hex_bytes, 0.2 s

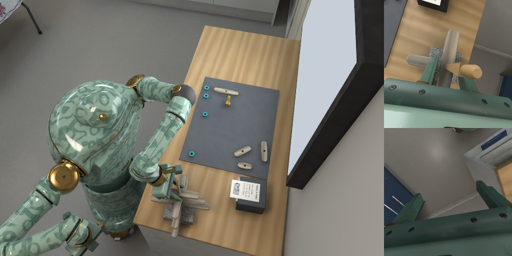R -360 1118 242, 0 100 0, 57 0 82, 110. L -59 1058 414, 51 86 -8, -17 1 -99, 40. Base. Camera 1239, -1 84 55, 100 1 0

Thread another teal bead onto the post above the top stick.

80080080080080080000076A7DD6B6800800800A3E800800800
